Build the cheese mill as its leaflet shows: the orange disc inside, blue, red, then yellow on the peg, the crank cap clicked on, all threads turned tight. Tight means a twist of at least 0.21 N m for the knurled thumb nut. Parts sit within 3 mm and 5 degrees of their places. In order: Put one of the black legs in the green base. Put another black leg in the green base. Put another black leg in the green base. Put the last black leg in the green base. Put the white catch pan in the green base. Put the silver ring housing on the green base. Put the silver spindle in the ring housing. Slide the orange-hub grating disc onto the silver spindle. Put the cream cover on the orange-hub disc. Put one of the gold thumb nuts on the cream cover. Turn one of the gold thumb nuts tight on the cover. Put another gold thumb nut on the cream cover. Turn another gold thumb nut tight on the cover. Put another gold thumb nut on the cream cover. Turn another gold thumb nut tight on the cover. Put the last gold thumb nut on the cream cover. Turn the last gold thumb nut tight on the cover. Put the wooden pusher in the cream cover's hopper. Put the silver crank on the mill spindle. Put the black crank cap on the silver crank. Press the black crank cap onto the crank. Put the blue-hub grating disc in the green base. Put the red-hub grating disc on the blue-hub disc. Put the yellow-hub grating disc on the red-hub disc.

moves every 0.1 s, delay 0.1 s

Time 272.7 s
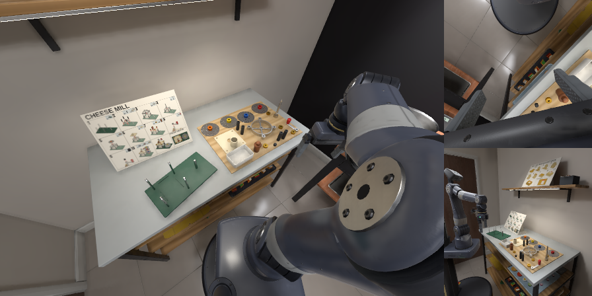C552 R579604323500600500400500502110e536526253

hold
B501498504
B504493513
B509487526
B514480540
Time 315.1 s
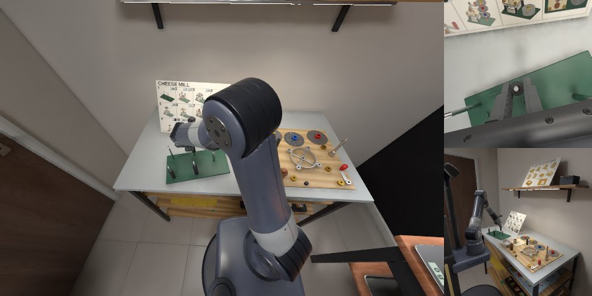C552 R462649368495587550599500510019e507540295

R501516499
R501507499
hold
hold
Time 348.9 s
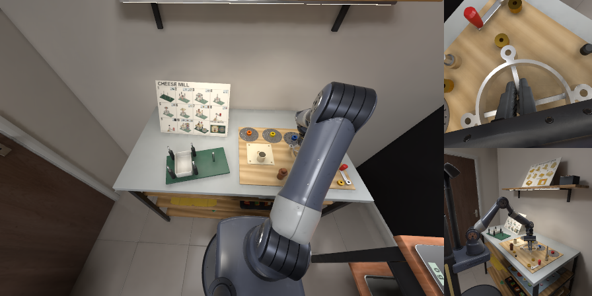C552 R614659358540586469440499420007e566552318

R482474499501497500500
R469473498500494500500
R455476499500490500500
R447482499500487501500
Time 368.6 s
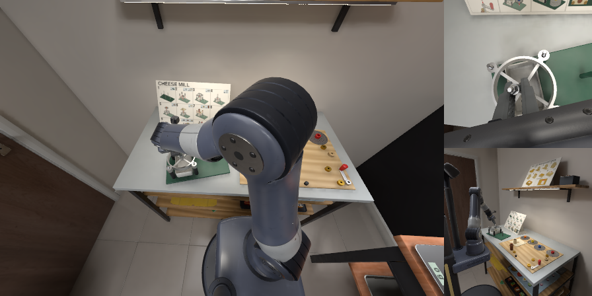C552 R451634352487587548596500526012e513533281

hold
hold
R501499499500500500517
hold
hold
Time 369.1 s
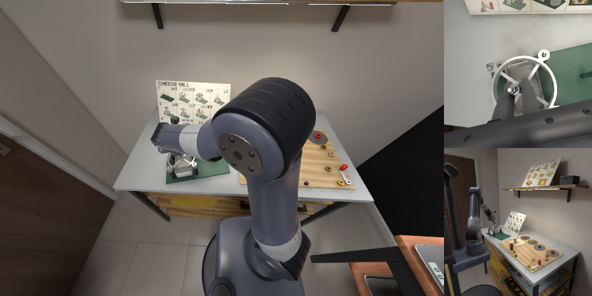C552 R451634352487587548596500526018e513533281

hold
hold
hold
R501495500
R501485500
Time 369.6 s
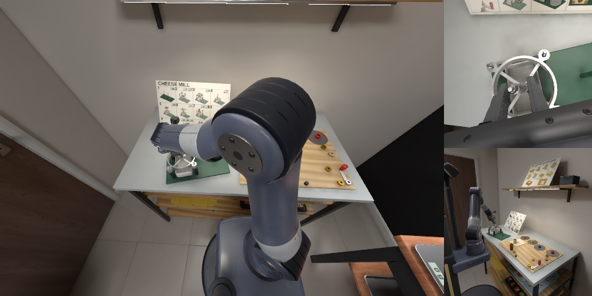C552 R451634352487587548596500526029e513533281

R502472500
R502460499
R501456499
R501458499
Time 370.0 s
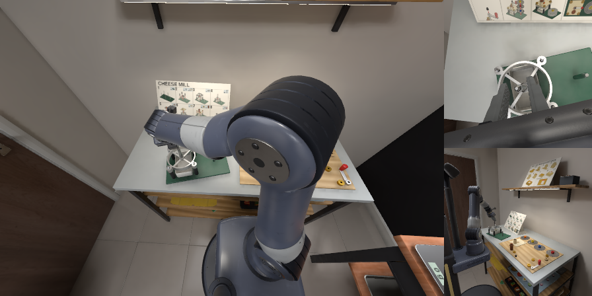C552 R451620352486587548596500526029e517531278

R506471503
R515486509500501500500
R526501516500503500500
R536514522501506500500
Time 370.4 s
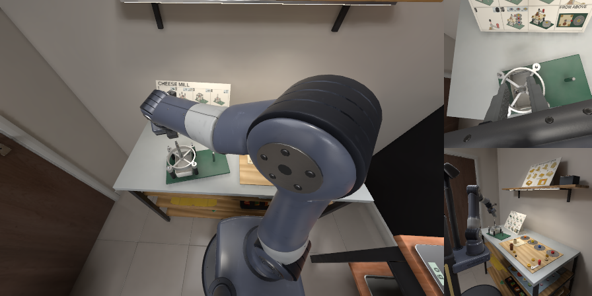C552 R455610354487587548597500525029e522529275

R544522527501508500503
R549525531500509500500
R549525531500509500511
R550526530500510500500
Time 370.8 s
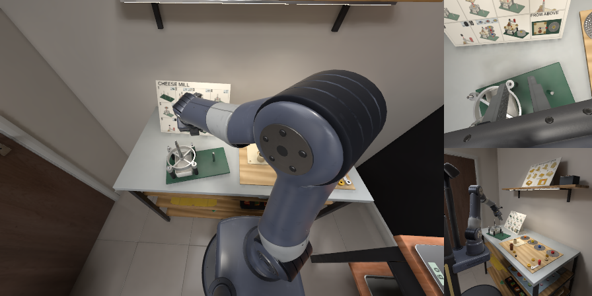C552 R474620367493587549599500514036e525529278

R550527530500511500517
R550527531501512500500
R550526531501512500513
R550526531500512499500
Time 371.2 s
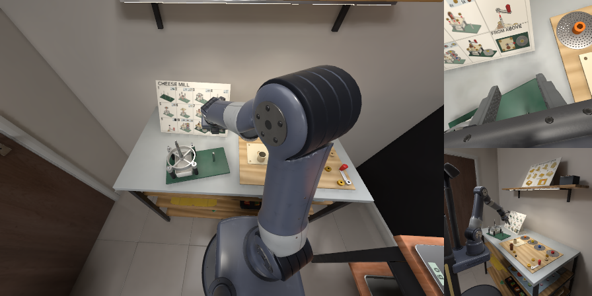C552 R496632381501587550600501497062e526532288

R549525530500512499500
R549526531501511500500
R549526531501510500500
R549525531500510500500
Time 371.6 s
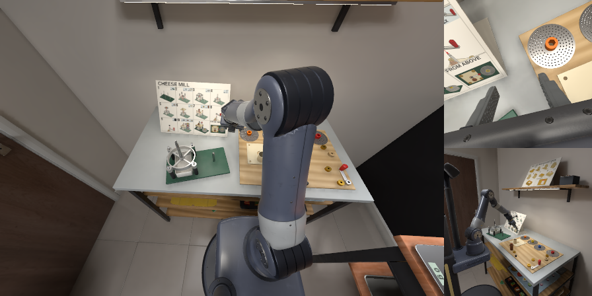C552 R517644395510587549598501480065e528537302

R547524529500509500500
R544523527501508499500
R534518521501506499500
R525512515
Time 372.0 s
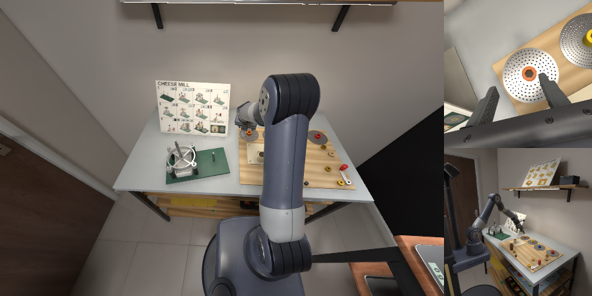C552 R538655408517587547594500466065e535548318

R514506509500502500500
R506502503
hold
hold
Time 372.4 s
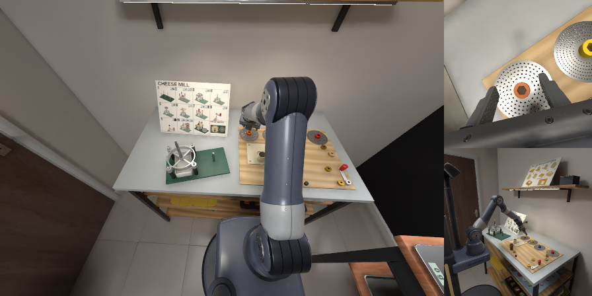C552 R542657411517587546594500465065e536550321

hold
hold
R499499498
hold
hold
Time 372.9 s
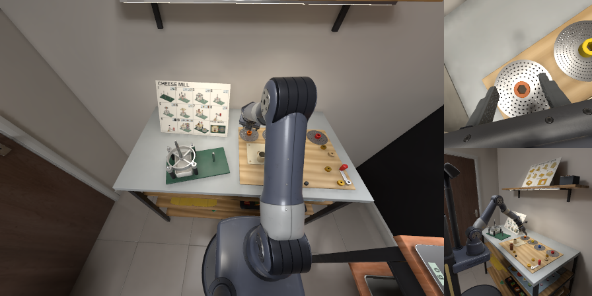C552 R541657411517587546594500465065e536550320

hold
R501506498501499500481
R501513497501498500500
R500517498
R500518499
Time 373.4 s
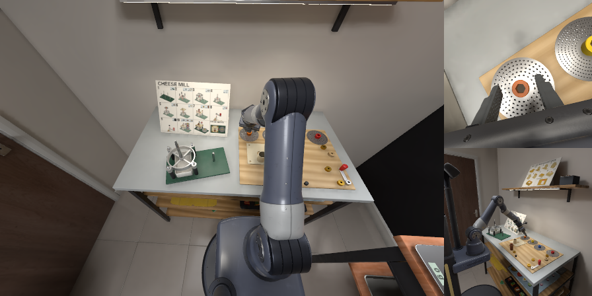C552 R541661410517586547594500466049e536551322

R500514499
R501509499
hold
hold
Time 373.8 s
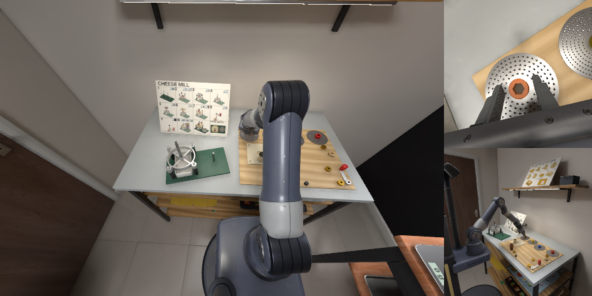C552 R541667410517586547594500466046e536554325

R500499499
hold
R500499499500500500460
R501499499500500500460
R501499499500500500460
R500499499500500500463
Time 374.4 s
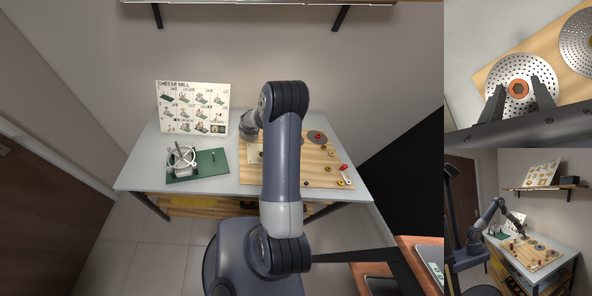C552 R541667410517586547594500466032e536554325

R500499499
hold
hold
R501495499
R500490499
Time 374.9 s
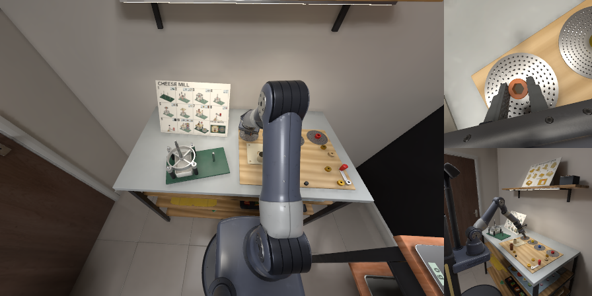C552 R541667410517587547594500466028e536554325

R500484499
R500481499
R501484499
R501488499
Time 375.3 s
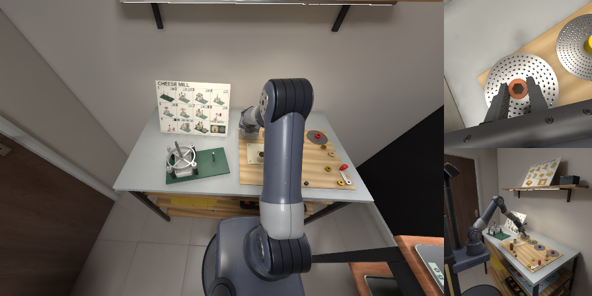C552 R541661410517587547594500466028e536551322

R501494499
hold
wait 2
R500499499
R498495498
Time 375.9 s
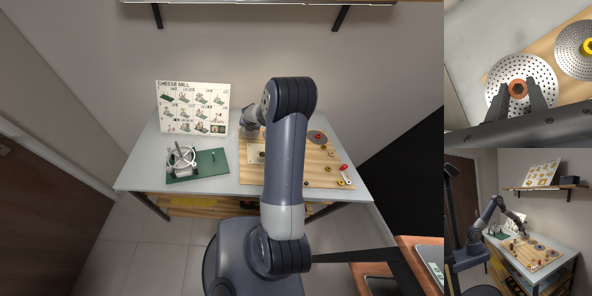C552 R541658410517587547594500466028e536550320

R494487495
R484479489
R472476481500499500500
R463474475500497500500
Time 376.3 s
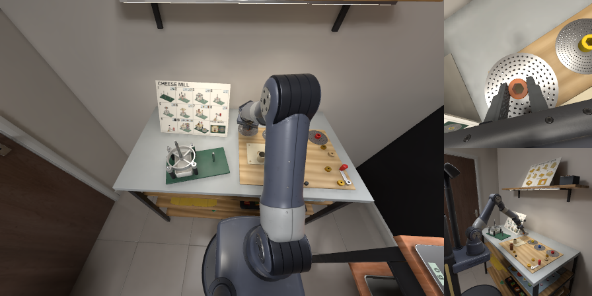C552 R536652407517586547594500466028e535547317

R458474472500497500500
R455473470499497500500
R454473470499496500500
R455474470500496500500
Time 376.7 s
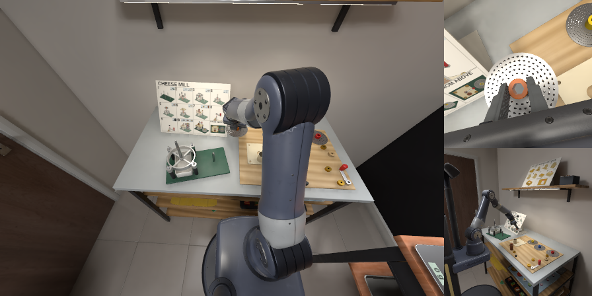C552 R515639393514586548596500472028e527537301

R454474469500496500500
R456474471500496501500
R455473471499495501500
R454473470499495500500
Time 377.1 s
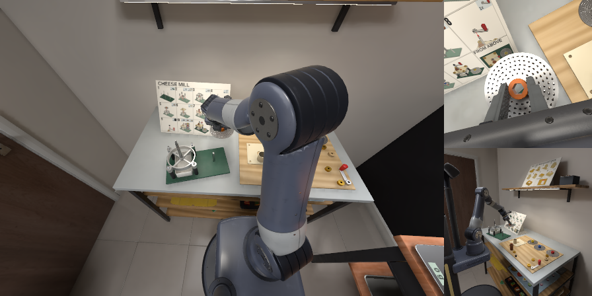C552 R494627380511586549598500478028e524532288

R454473471500496500500
R454473471500496501500
R455474471500496501500
R456474471500496500500
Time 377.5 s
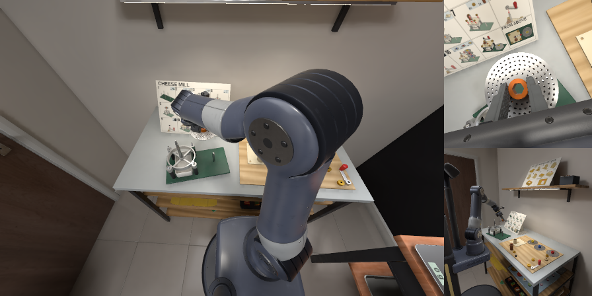C552 R477617368508586550599500484028e522531282

R455474471499497500500
R458476473499497501500
R464481477
R474492483500499500500
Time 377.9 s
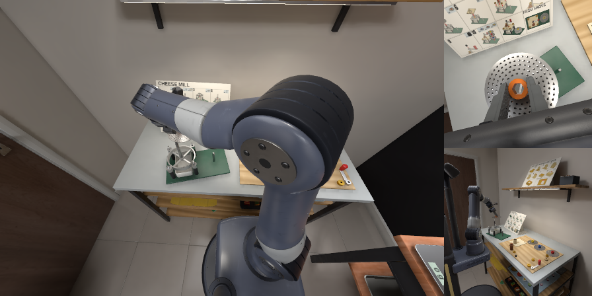C552 R456606355506587550599500488028e518531277

R484506490500499500500
R494515495
R499518498
R501514500
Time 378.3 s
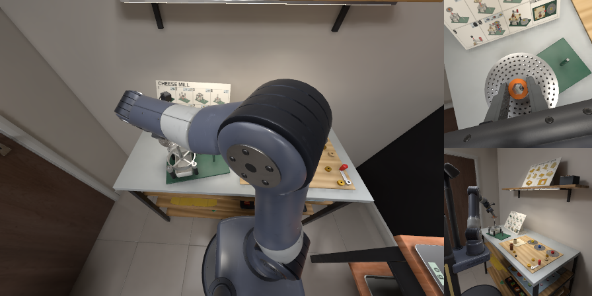C552 R451611351506587550599500489028e514532278

R501506500
hold
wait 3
R502499500
R503499501
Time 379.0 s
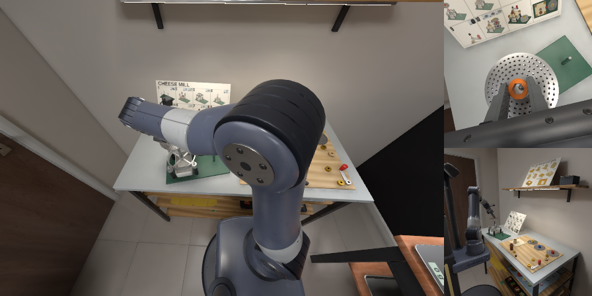C552 R451613351505587550599500489028e514532278

hold
hold
hold
R500507500501499500500
R500515500
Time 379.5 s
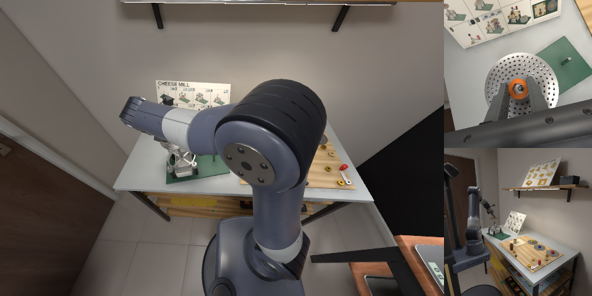C552 R451613352505587550599500489028e514532278

R500518500
R501518499
R501514499
R501512500
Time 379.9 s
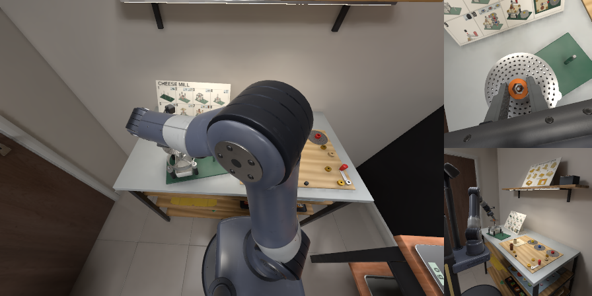C552 R451621352505586550599500490028e511533280

R501517500
R501523500
R501527500
R501528499
